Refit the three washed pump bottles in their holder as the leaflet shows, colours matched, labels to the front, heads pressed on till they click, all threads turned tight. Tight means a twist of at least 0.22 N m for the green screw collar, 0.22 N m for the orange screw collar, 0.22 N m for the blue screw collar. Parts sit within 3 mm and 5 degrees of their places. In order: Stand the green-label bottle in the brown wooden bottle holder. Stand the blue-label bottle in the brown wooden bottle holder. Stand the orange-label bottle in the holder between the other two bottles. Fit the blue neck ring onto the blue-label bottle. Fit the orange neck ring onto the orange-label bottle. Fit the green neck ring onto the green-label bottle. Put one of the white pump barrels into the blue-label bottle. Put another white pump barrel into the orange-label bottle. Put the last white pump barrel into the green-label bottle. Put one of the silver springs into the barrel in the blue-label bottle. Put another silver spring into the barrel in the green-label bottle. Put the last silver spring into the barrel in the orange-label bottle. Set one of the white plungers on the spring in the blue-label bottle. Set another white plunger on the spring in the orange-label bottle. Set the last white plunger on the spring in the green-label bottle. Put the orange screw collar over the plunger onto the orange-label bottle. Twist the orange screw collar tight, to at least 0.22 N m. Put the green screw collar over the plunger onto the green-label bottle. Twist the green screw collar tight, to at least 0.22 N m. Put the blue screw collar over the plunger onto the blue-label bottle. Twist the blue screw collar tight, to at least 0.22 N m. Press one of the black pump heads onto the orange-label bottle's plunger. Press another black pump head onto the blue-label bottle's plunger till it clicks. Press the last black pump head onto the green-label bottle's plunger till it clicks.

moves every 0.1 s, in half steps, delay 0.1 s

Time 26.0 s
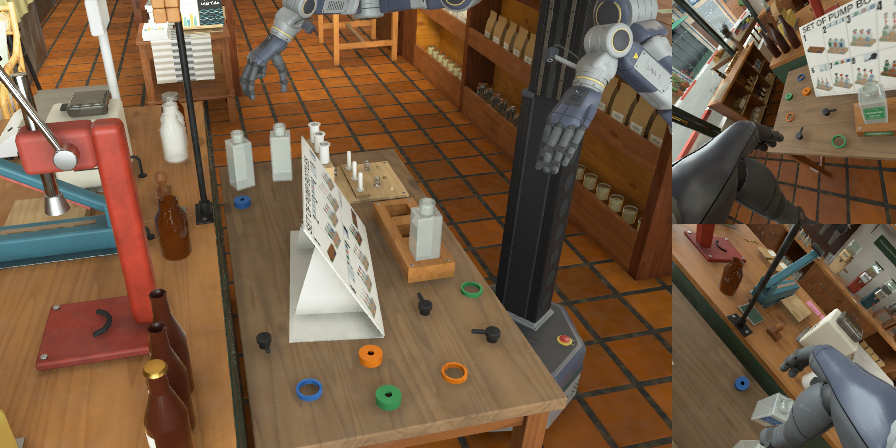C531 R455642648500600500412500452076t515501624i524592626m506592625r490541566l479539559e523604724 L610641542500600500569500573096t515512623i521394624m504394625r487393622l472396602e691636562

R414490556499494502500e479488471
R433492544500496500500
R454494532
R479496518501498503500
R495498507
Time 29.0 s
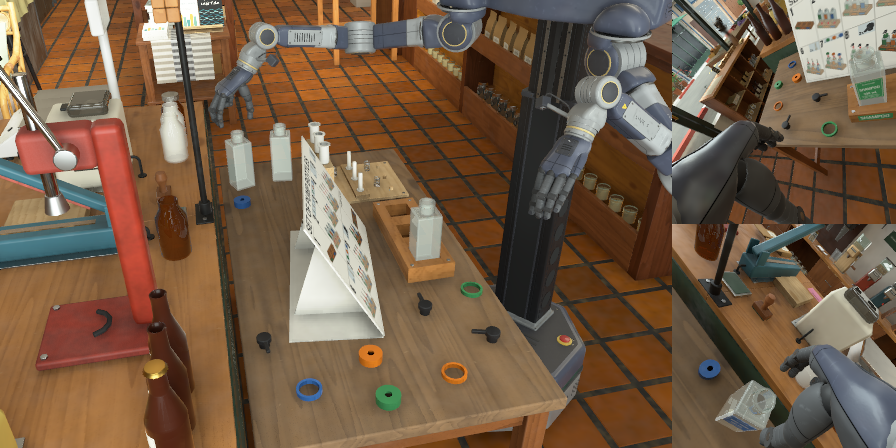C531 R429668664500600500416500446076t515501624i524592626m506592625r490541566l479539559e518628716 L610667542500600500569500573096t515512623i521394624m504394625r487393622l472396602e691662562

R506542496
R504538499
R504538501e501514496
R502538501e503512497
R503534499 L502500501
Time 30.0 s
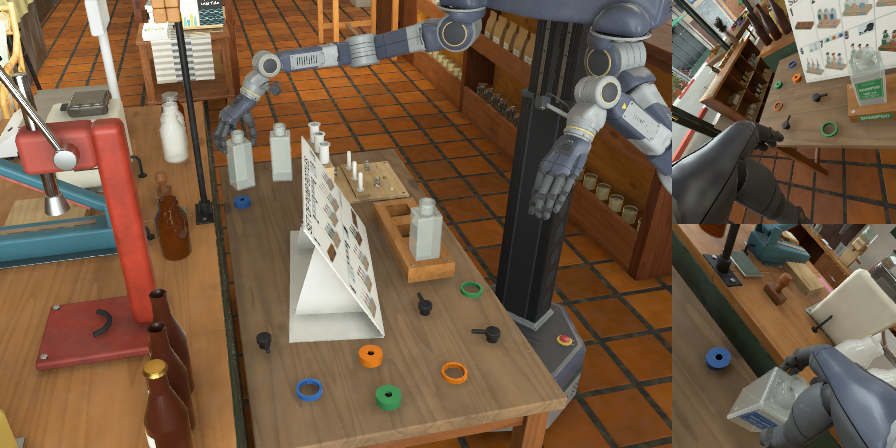C531 R430686663500600500415500447076t515501624i524592626m506592625r490541566l479539559e520636715 L610667542500600500569500573096t515512623i521394624m504394625r487393622l472396602e691662562

hold
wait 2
R503496499
hold
hold
Rt500501500i500499500m500498500
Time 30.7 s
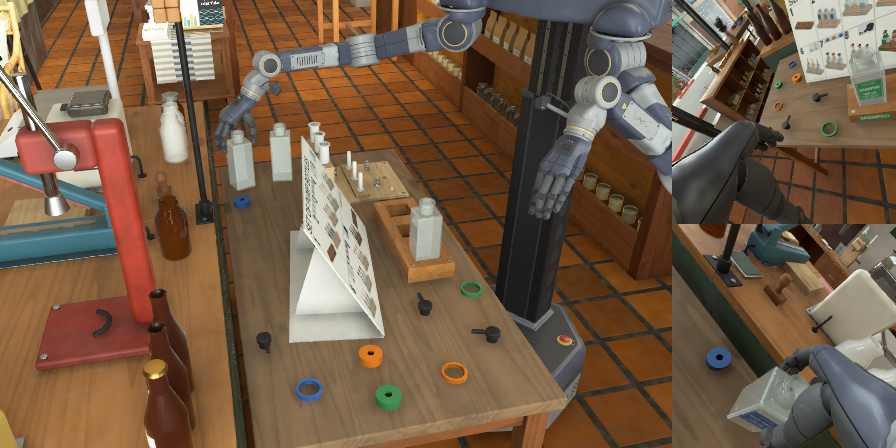C531 R430686663500600500415500447076t515501624i524592626m506592625r490541566l479539559e520636715 L610667542500600500569500573096t515512623i521394624m504394625r487393622l472396602e691662562

R504498499t500510500i500491500m500490500
Rt500512500i500489500m500488500
Rt500511500i500489500m500489500
Rt500503500i500496500m500495500
Rt500499500i500500499m500499500
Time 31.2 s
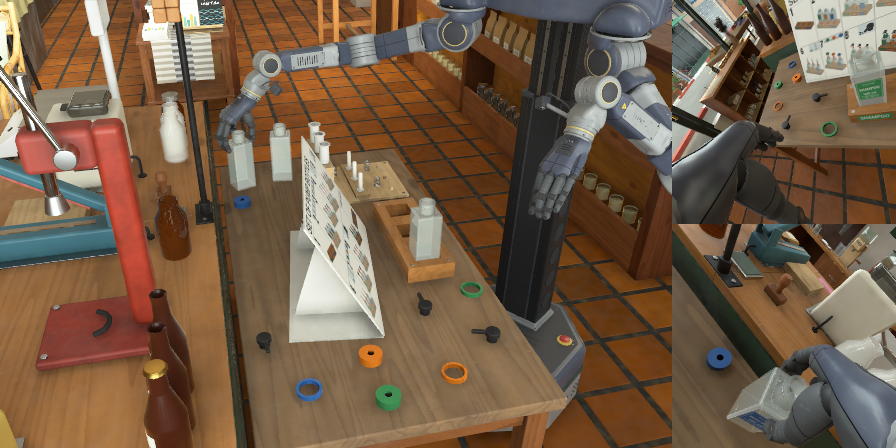C531 R430686663500600500415500447055t515511625i524581626m506581626r490541566l479539559e520636715 L610667542500600500569500573096t515512623i521394624m504394625r487393622l472396602e691662562

Rt500505499i500499499m500498499r500500499
Rt501512499i499496500m500496499r500500497l500500497
Rt501514499i499494500m500494499
Rt500512499r500500497l501500497
Rt500513499i500492500m500491499r500500497l501501498
R502484501l501501498
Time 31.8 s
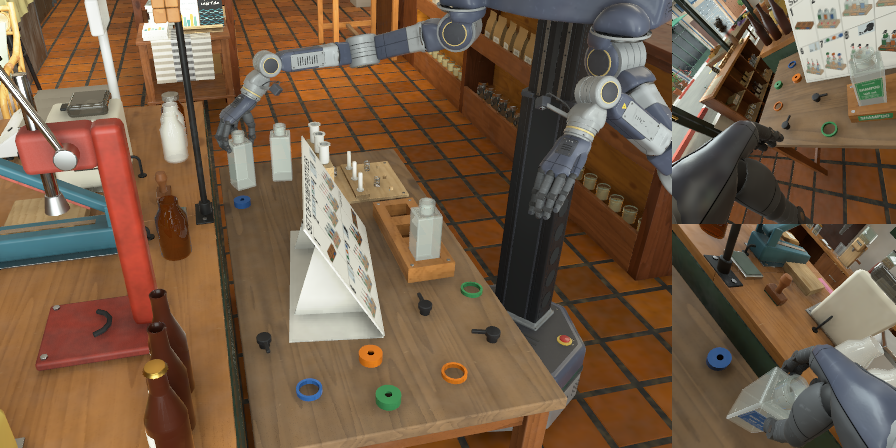C531 R430686663500600500415500447054t515512624i523581625m506581625r490540563l479539556e520636715 L610667542500600500569500573096t515512623i521394624m504394625r487393622l472396602e691662562

R502464501500498500500r500500497l500500498
R504438499i499493499m500493498l500500498
R508414496500498500500r500501497l500500498
R519394488500496500500e492448510
R536386477500494500500r500501497l500501498e495440515
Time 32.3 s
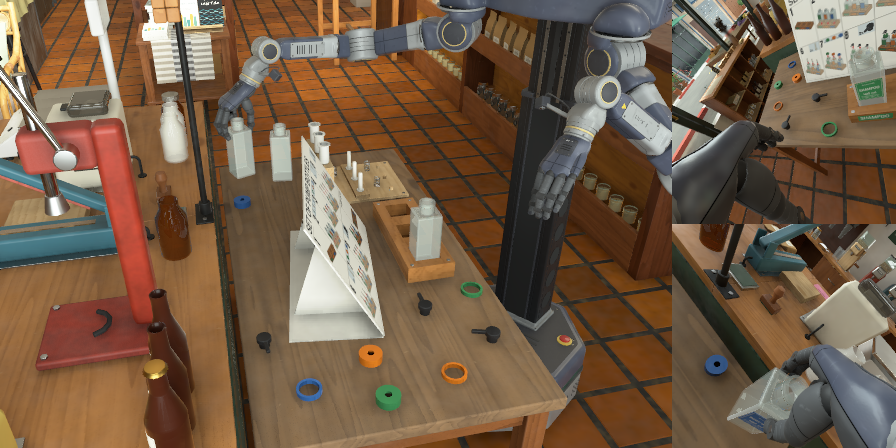C531 R431673662500600500416500446053t515511624i524580626m507580625r490541559l479540553e519631716 L610667542500600500569500573096t515512623i521394624m504394625r487393622l472396602e691662562

R558394462500494500500
R578412447500494500500
R591436437500494500500r500501499l500501499
R600460430501494498500e505480510
R607474426499494497500e499480502
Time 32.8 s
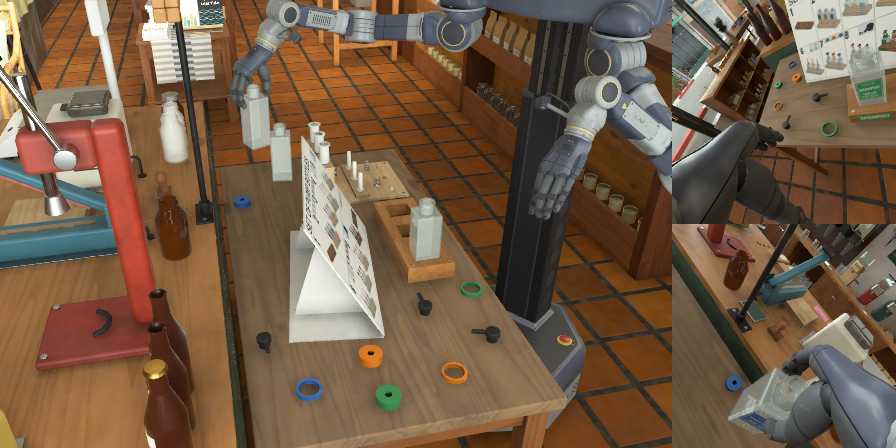C531 R447648650499600500419500441053t515511624i524580625m507580625r490542556l478541551e519620721 L610667542500600500569500573096t515512623i521394624m504394625r487393622l472396602e691662562

R609482427e496488494
R607484426500496500500e489486483
R608484424500494500500e483480470
R608484424501494498500e477478462
R607482426498496499500e476474453
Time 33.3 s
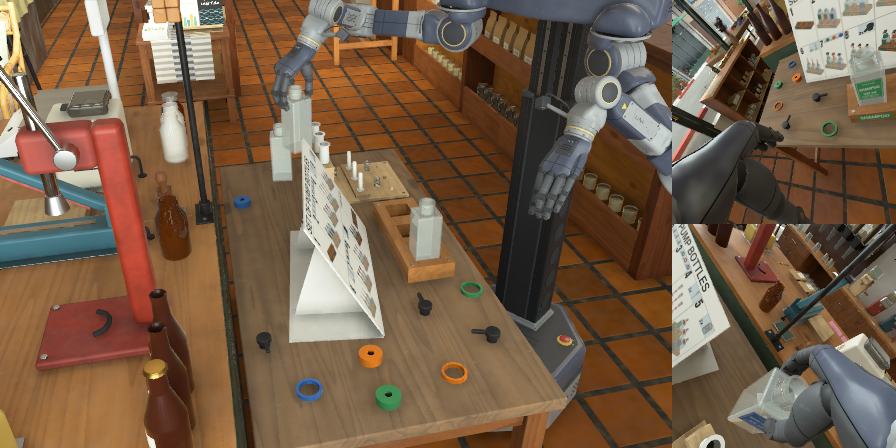C531 R477643630499600500422500438053t515511624i524580625m507580625r490542556l478542551e518615719 L610667542500600500569500573096t515512623i521394624m504394625r487393622l472396602e691662562

R607482426498496499500e475472446
R607482426501494498500e473468428
R607484426501494498500e475464417
R607484426e478466407
R607484428500496500500e484468397
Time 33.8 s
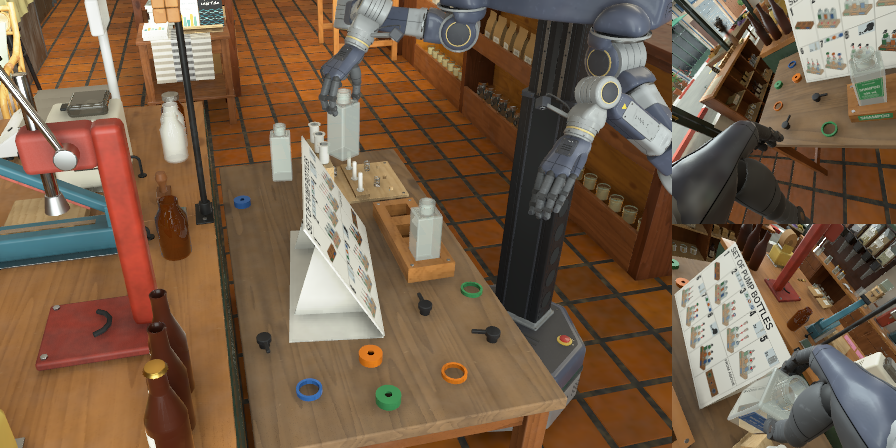C531 R506638609500600500425500434053t515511624i524580625m507580625r490542556l478542551e511606701 L610667542500600500569500573096t515512623i521394624m504394625r487393622l472396602e691662562

R607482428500494500500e493466389
R607482426498494499500e506462383
R607484426498496499500e516466380
R604484429501496498500e526470382
R601484432501494498500e536474388
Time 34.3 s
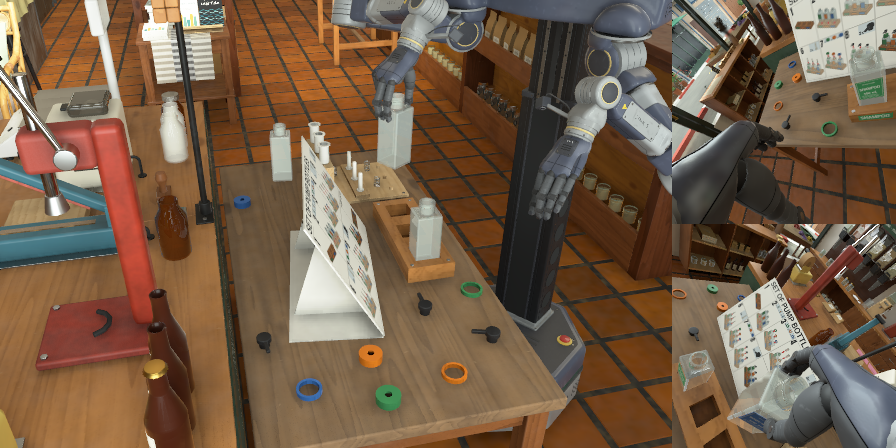C531 R533635590500600500427500431053t515511624i524580625m507580625r490542556l478542551e511596670 L610667542500600500569500573096t515512623i521394624m504394625r487393622l472396602e691662562

R586492444e538484405
R567504456498496499500e534492429
R544520473e521506454
R523534489498496499500e509516476
R510530497e502516490
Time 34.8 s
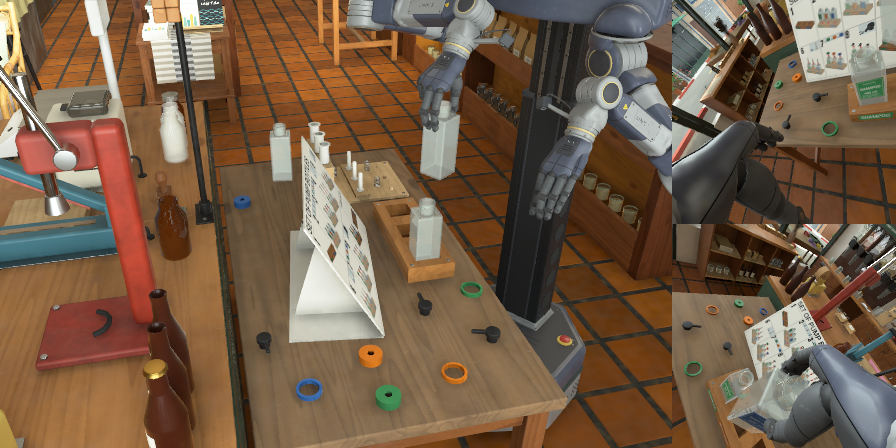C531 R556634573500600500430500428053t515511624i524580625m507580625r490542556l478542551e519592647 L610667542500600500569500573096t515512623i521394624m504394625r487393622l472396602e691662562

hold
hold
hold
hold
hold
R499500504
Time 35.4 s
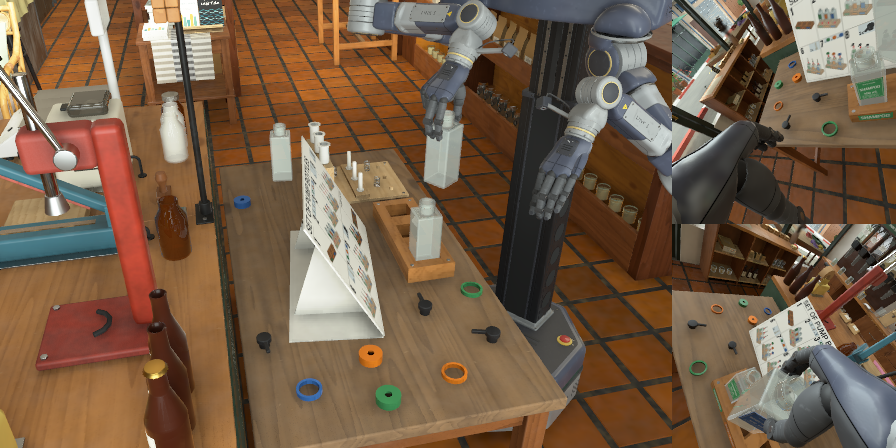C531 R558638572500600500431500428053t515511624i524580625m507580625r490542556l478542551e519594646 L610667542500600500569500573096t515512623i521394624m504394625r487393622l472396602e691662562

R496500505
hold
hold
hold
B500502496
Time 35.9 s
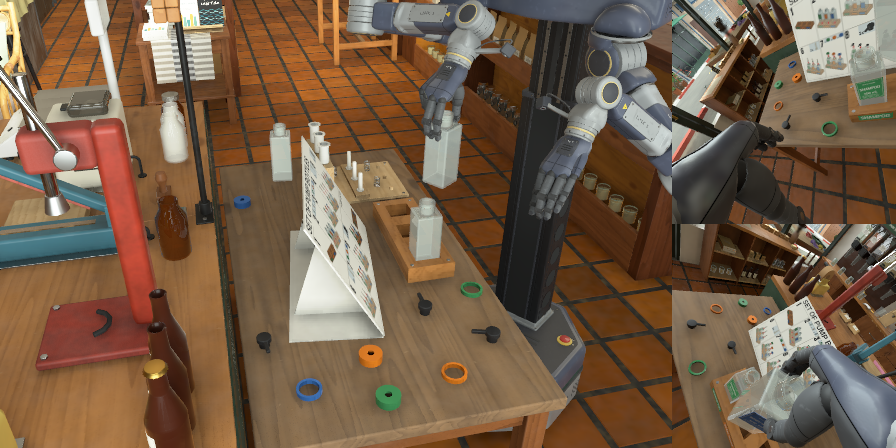C531 R557639573500600500431500428053t515511624i524580625m507580625r490542556l478542551e519595647 L610667542500600500569500573096t515512623i521394624m504394625r487393622l472396602e691662562

B500506485
B500511471
B500515459
B500519449
B500523440
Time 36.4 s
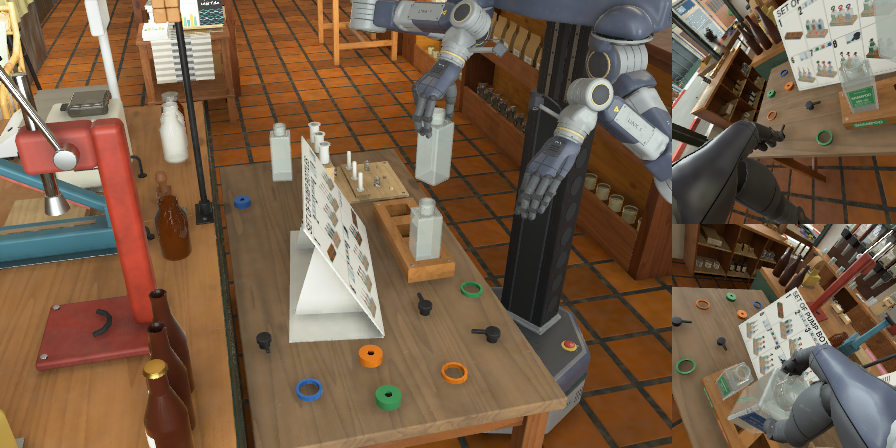C531 R554639576501600500425500433053t515511624i524580625m507580625r490542556l478542551e521595653 L603667541500600500574500567096t515512623i521394624m504394625r487393622l472396602e686662555

B500526433
B500527428
B501528427
B501527428
B501526431
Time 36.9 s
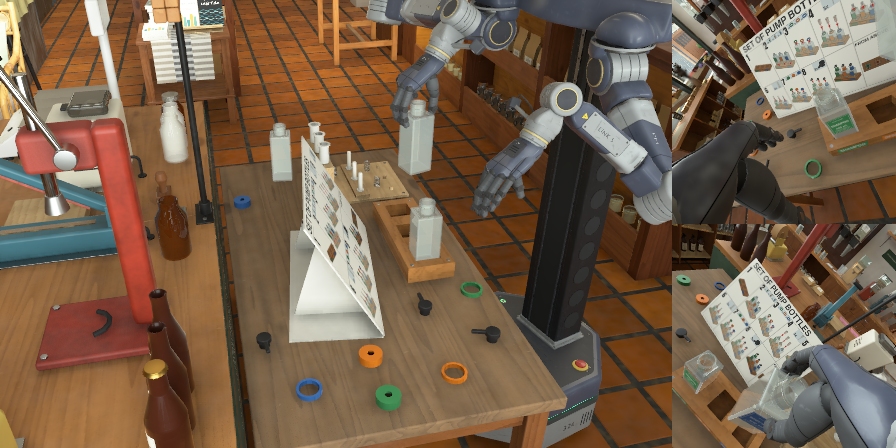C531 R544639591500600500410500457053t515511624i524580625m507580625r490542556l478542551e533595672 L582667543500600500590500543096t515512623i521394624m504394625r487393622l472396602e666662535

B500524436
B500521444
R502498505502500501500 B500517454
B500513466
B500508479
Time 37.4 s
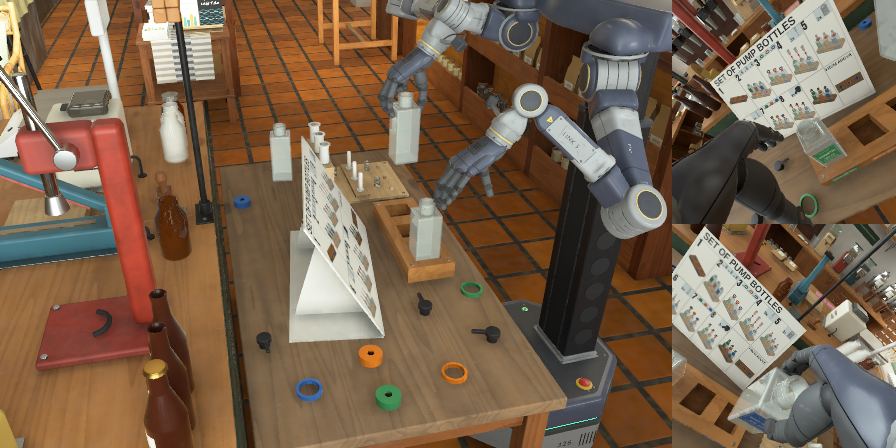C531 R539639604500600500402500478053t515511624i524580625m507580625r490542556l478542551e547595686 L566667549500600500597500523096t515512623i521394624m504394625r487393622l472396602e645662521

B500503492
Rt501514499i500494499m499494499r499501500
hold
hold
hold
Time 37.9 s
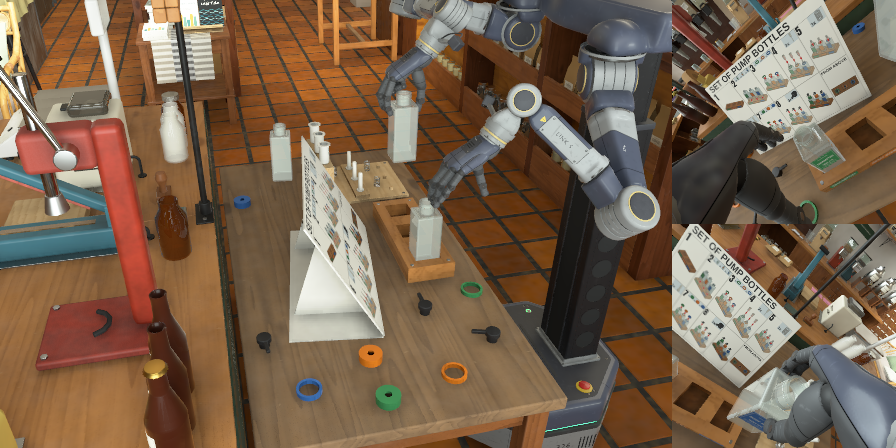C531 R538639605500600500402500480053t515511624i524580625m506580625r490543556l478542551e550594688 L564667550500600500598500520096t515512623i521394624m504394625r487393622l472396602e641662520

hold
R502522501
R502550501
R502578501e492538499
R501594503e492546497
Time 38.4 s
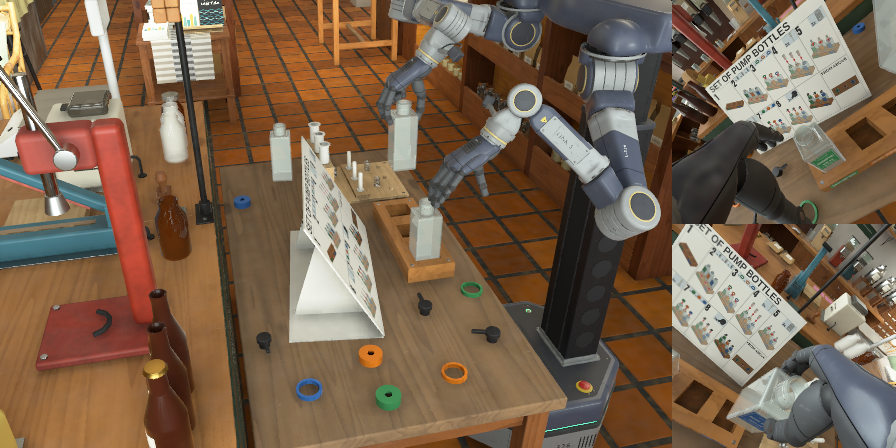C531 R538646605500600501402500480053t515512624i524580625m506580625r489543556l478542551e549597687 L564667550500600500598500520096t515512623i521394624m504394625r487393622l472396602e642662520

R502600501e492550497
R502596501e494546498
R504578501e496538499
R504554501
R502526501
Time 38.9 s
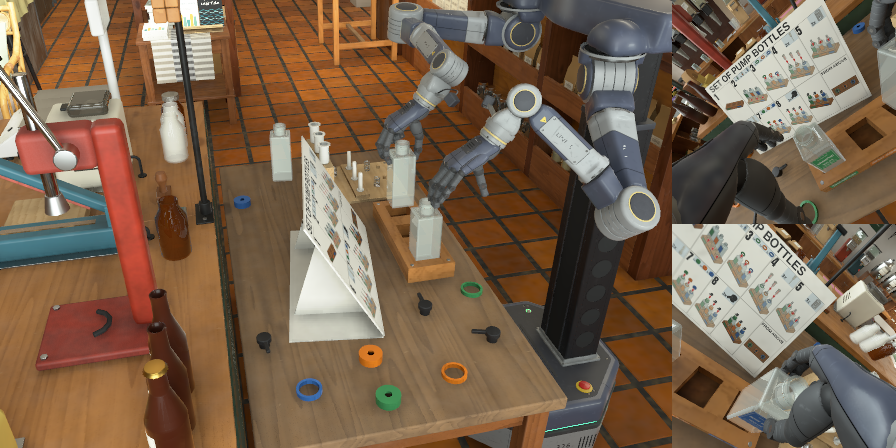C531 R539671605500600501402501480053t515512624i524580625m506580625r489543556l478542551e547609686 L564667549500600500598500520096t515512623i521394624m504394625r487393622l472396602e642662520

R501506503
hold
R501498503
hold
R501500504499500502500
R501502504
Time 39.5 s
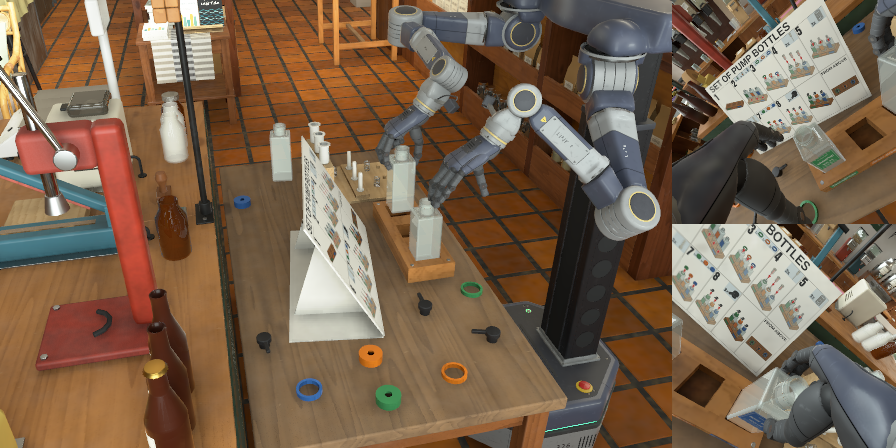C531 R538673605500600500402500480053t515512624i524580625m506580625r489543556l478542551e547612686 L564667550500600500598500520096t515512623i521394624m504394625r487393622l472396602e642662520

R501504504
R501504503500498500500
R501506503
R501508503
R502508501
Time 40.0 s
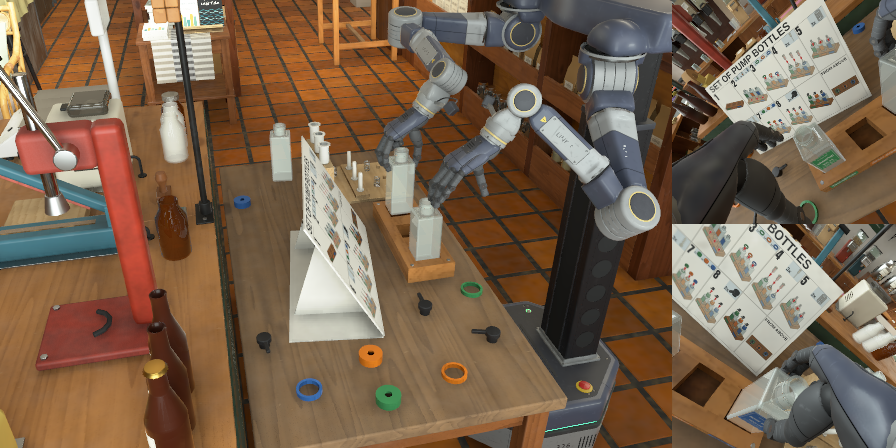C531 R538675605500600500402500479053t515512624i524580625m506580625r489543556l478542551e547612687 L564667550500600500598500520096t515512623i521394624m504394625r487393622l472396602e642662520

R502508501
R501510503
R501510503
R501508503
R501508503
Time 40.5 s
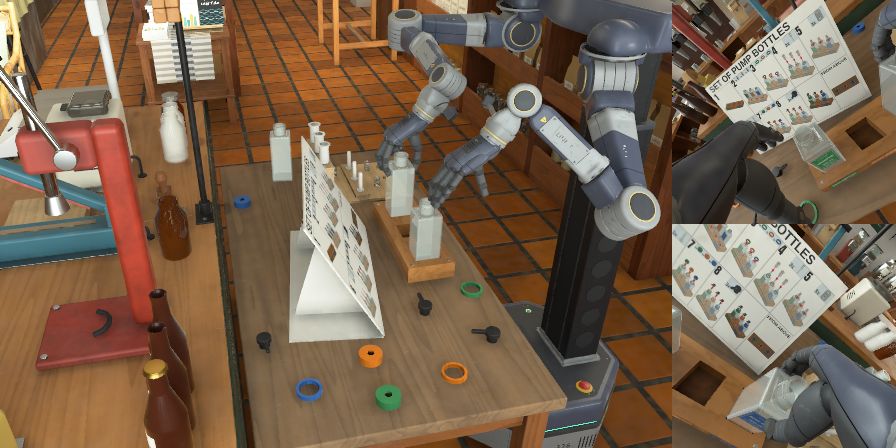C531 R538678605500600500402500479053t515512624i524580625m506580625r489543556l478542551e547614687 L564667550500600500598500520096t515512623i521394624m504394625r487393622l472396602e642662520

R502510501
R502510501
R502508501e499502502
R501508503e499498502
R503510503
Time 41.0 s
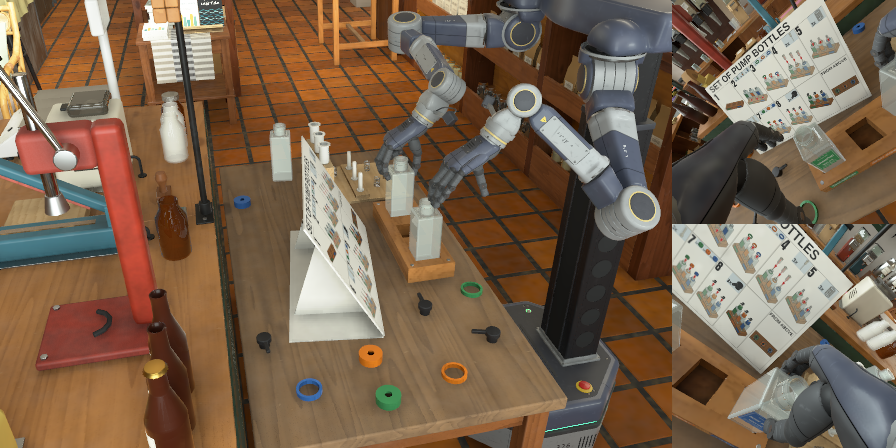C531 R538681605500600500402500479053t515512624i524580625m506580625r489543556l478542551e547616686 L564667550500600500598500520096t515512623i521394624m504394625r487393622l472396602e642662520

R503508503
R502508501
R502508501
hold
R501500503
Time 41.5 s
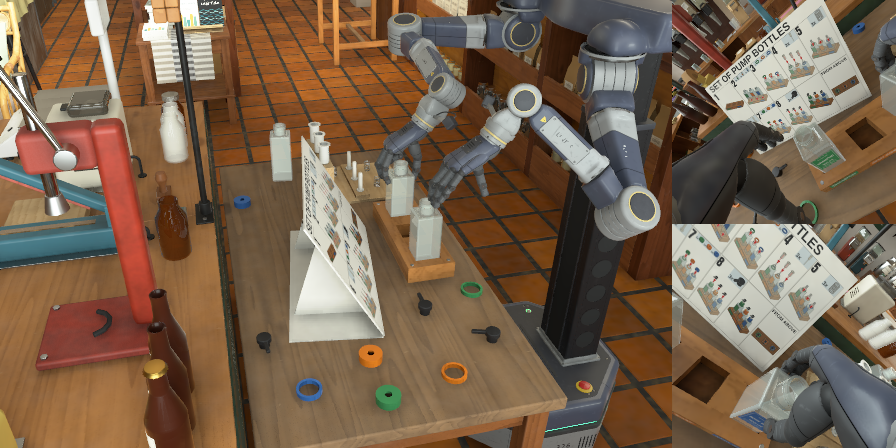C531 R538684605500600500402500479053t515512624i524580625m506580625r489543556l478542551e547617686 L564667550500600500598500520096t515512623i521394624m504394625r487393622l472396602e642662520

R501500503
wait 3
R501502503t500507500i500497500m500497500 L497502480500496500500
Rt500499500i500499500m500499500 L491508454500494500500
Rt500499500i500502500m500501500 L485512429500490500500
R504502501t500498500i500503500m500503500 L479514410500486500500
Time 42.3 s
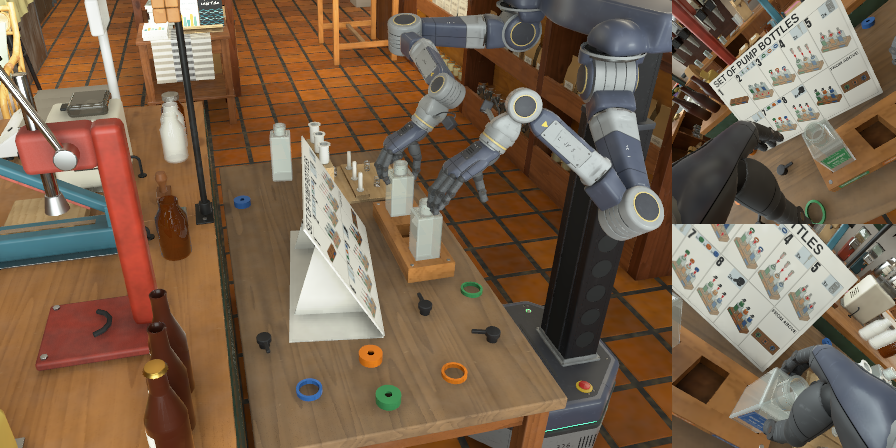C531 R538684605500600500402500479055t515510625i524580625m506580626r489543556l478542551e547617686 L562668543500600500597500523096t515512623i521394624m504394625r487393622l472396602e644663520

Rt500497500i500504500m500504500 L477518394499486502500e521490495
R502494501t500493500i500508500m500509500r500499502l500499501 L475520387497484501500
R501472503t500492500i500509500m500509500r500500504l501498505 L474520384498484499500
R501450503r500498506l500499504e498470506 L474518384500484500500
R501432503r500499503l501498504e501464504 L474518384499482502500
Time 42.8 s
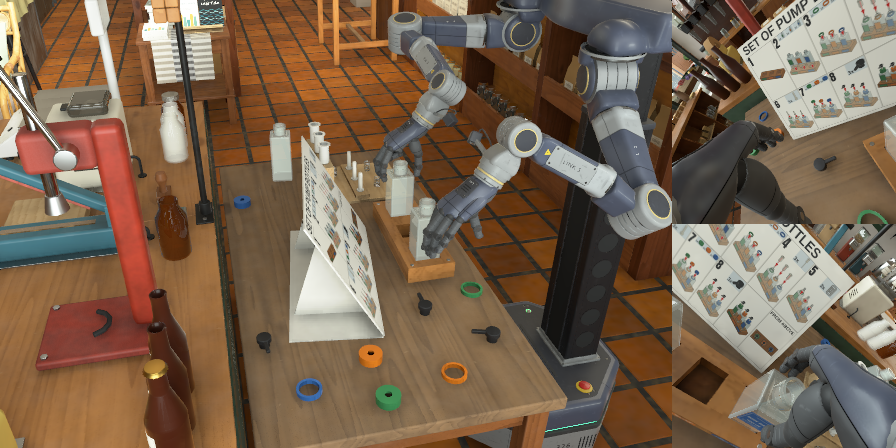C531 R538680605500600500402500479073t515503625i524590625m506590626r490542559l478540553e547616686 L555674512501600501593499537096t515512623i521394624m504394625r487393622l472396602e647661519

R499424504r501497504l501499504e502460507 L474518384497482501500
R491436514500502500500r501498503l501499504 L477516394497486501500
R476458525498504499500r500499503 L478514407497488501500
R457478542498504499500t500501500 L483510430497488501500e479480488
R438490559500504500500r500501501l500500501 L487506453497492501500e484482490
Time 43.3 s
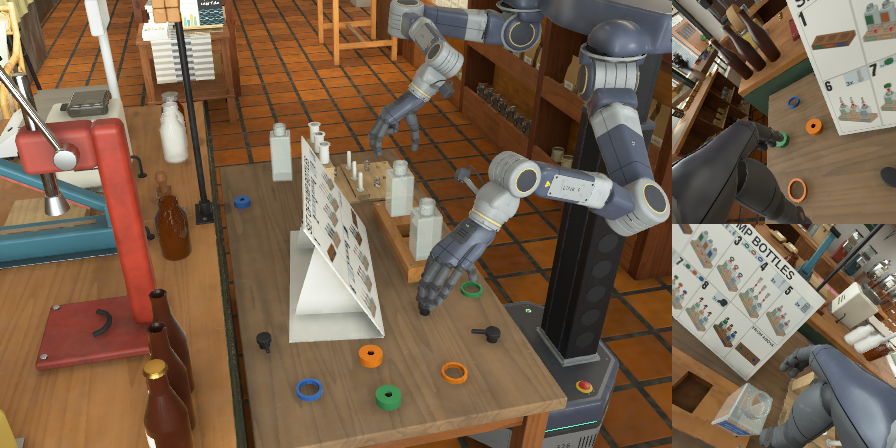C531 R534665608500600500402500481076t515501625i524592625m506592626r490539565l479539559e548607690 L548679482501600501586499550096t515512623i521394624m504394625r487393622l472396602e642656514

R423494572500504500500r500501501 L494502476
R413496581500504500500e523500572
R410496585500504500500e525500566
R410494585499506502500e524506558
R411494583499506502500e522506546
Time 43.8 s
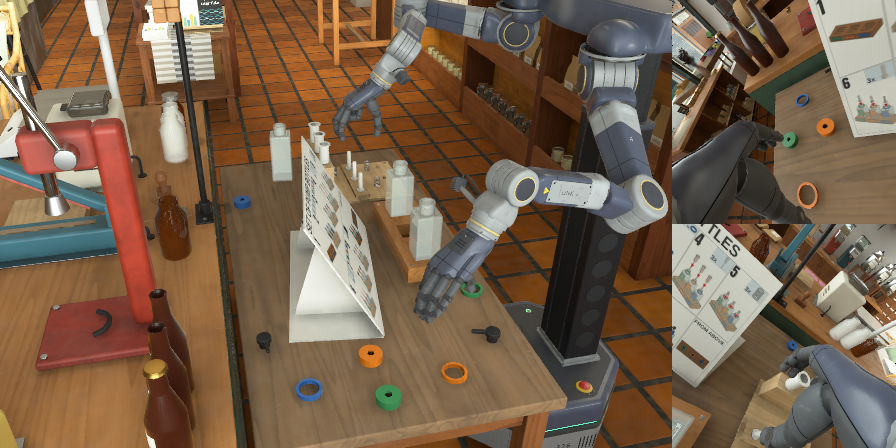C531 R511663629500600500401500485075t515501625i524592625m506592626r490540566l479539560e553607709 L547680477500600500585500552096t515512623i521394624m504394625r487393622l472396602e640653513

R411496583500506500500e519506537
R408496584500506500500e513508524
R410496585e510508519
R411496583499504502500e504510508
R411494583499506502500e501512503
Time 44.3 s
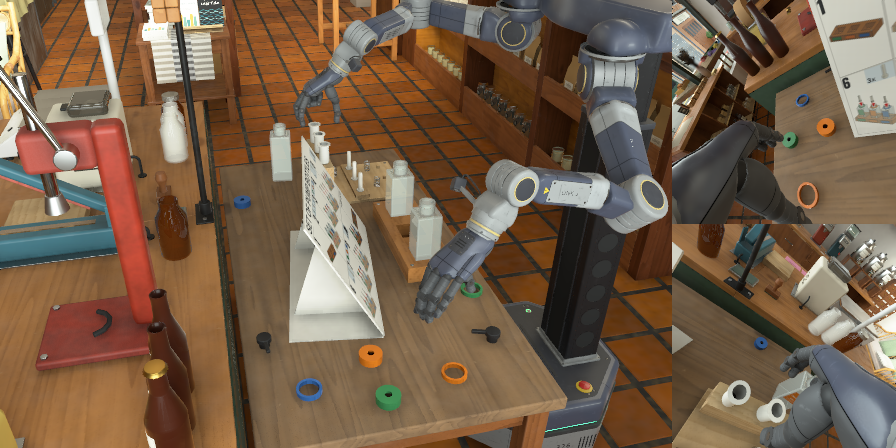C531 R485663652501600500401501490075t515501625i524592625m506592626r490540566l479539560e558609719 L547680477500600500585500552096t515512623i521394624m504394625r487393622l472396602e640653513

R414494580499506502500e495512492
R420496575
R433498563502504501500
R448500549
R470512530501504503500
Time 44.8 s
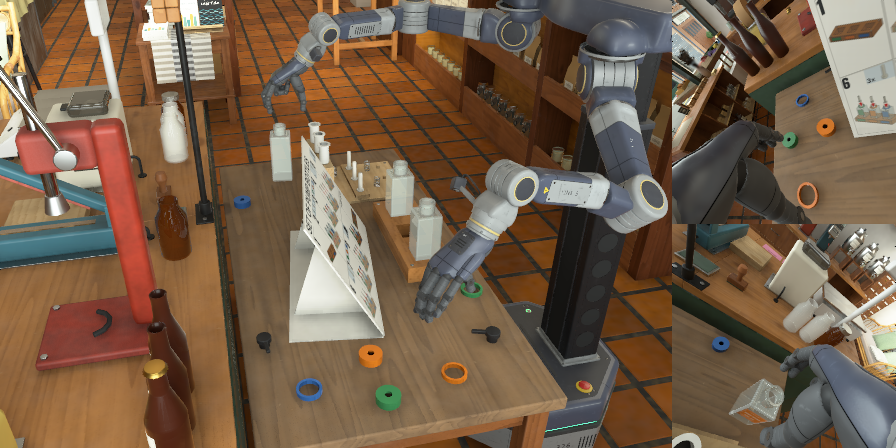C531 R465662670501600500400500494075t515501625i524592625m506592626r490540566l479539560e557612716 L547680477500600500585500552096t515512623i521394624m504394625r487393622l472396602e640653513

R486520516
R495514507
hold
hold
hold
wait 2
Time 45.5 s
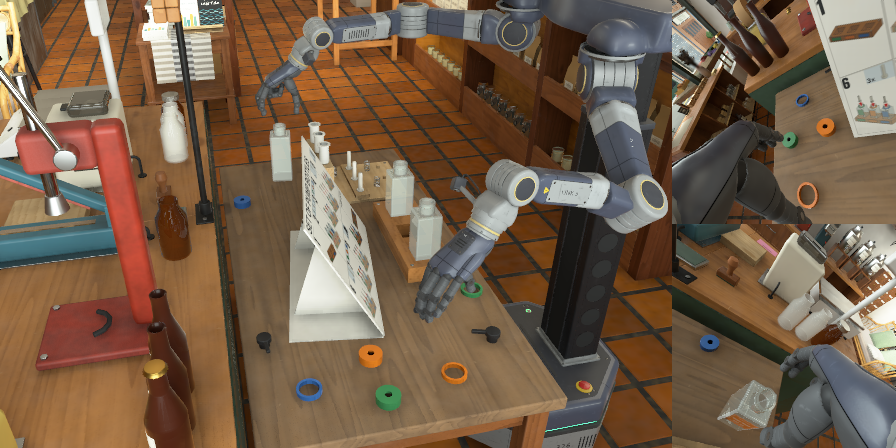C531 R460665674500600500400500496075t515501625i524592625m506592626r490540566l479539560e555614714 L547680477500600500585500552096t515512623i521394624m504394625r487393622l472396602e640653513

L503496503
hold
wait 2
R501514498
R499530497
R498540499e495514490
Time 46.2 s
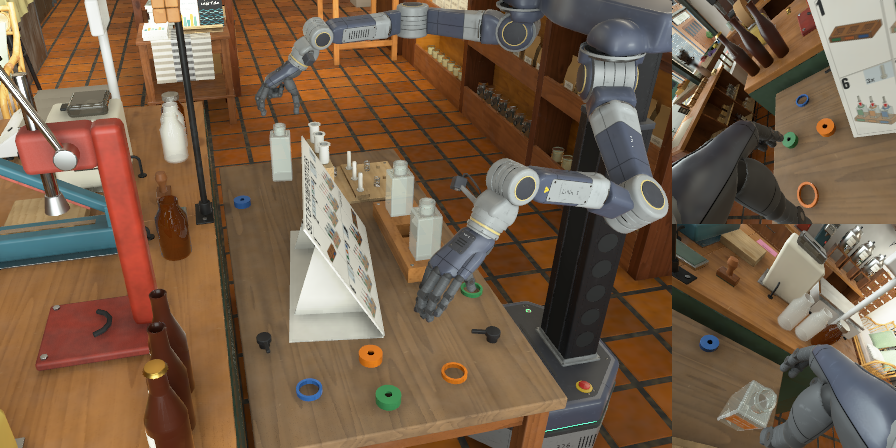C531 R459666674499600500400499496075t515501625i524592625m506592626r490540566l479539560e555615714 L547679477500600500585500552096t515512623i521394624m504394625r487393622l472396602e640653513

R499542502
R500540500
R502540501
R504538501
R504538501
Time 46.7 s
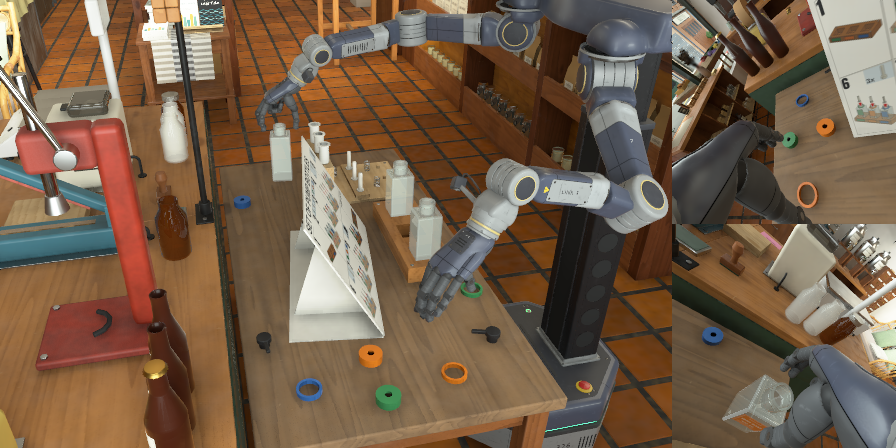C531 R459678674500600500400500496075t515501625i524592625m506592626r490540566l479539560e555620713 L547679477500600500585500552096t515512623i521394624m504394625r487393622l472396602e640653513

R502532501
R502524501
R502512501
hold
hold
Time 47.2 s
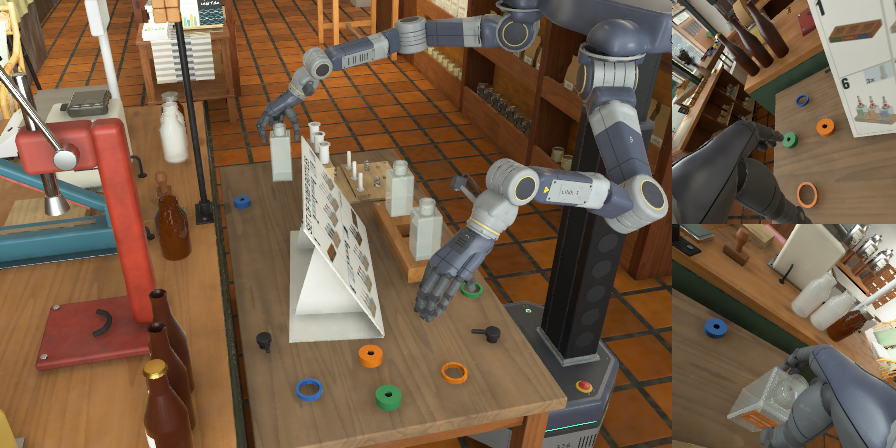C531 R459686674499600500400499496075t515501625i524592625m506592626r490540566l479539560e555625712 L547679477500600500585500552096t515512623i521394624m504394625r487393622l472396602e640653513

Rt500504500i500495500m500496500
Rt500511500i500487500m500488500
Rt500511500i500487500
R503498503t500510500i500495500m500495500
Rt500498500m500496500
